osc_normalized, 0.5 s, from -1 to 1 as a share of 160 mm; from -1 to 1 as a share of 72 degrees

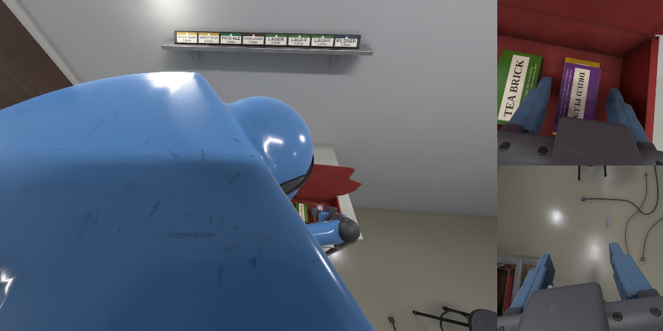R 471 -222 89, 59 -1 -81, -1 -100 0, 70. L 433 314 52, 18 58 -80, 95 -30 0, 70. Base. Head 80 52. Camera 43 74 795, 11 61 -79, 99 -17 0

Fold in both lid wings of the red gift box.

[0.000, 0.000, 0.000, 0.000, 0.000, 0.000, -0.49, -0.035, -0.119, 0.438, 0.000, 0.000, 0.000, -0.49, 0.000, 0.000, 0.000, 0.000, 0.000]
